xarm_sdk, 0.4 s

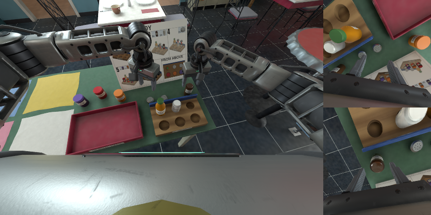R 479 -151 95, 0 0 -100, -16 99 0, 66. L 429 65 142, 0 0 -100, 50 87 -1, 57. Base. Head 0 62. Camera 104 0 530, 47 0 -88, 0 -100 0
right.set_servo_cartesian([479.3, -151.5, 94.6, -179.8, 0.0, -170.6])
right.set_gripper_position(510)
left.set_servo_cartesian([429.5, 64.7, 141.5, -179.7, -0.1, 150.1])
left.set_gripper_position(441)
base.move(0.0, 0.0, 0.0)
head.move(0.0, 62.0)

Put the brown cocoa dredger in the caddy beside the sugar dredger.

right.set_servo_cartesian([479.1, -151.6, 65.5, -179.9, -0.5, -170.1])
left.set_servo_cartesian([429.5, 64.7, 141.6, -179.7, 0.0, 150.2])
base.move(-0.1, 0.1, 0.0)
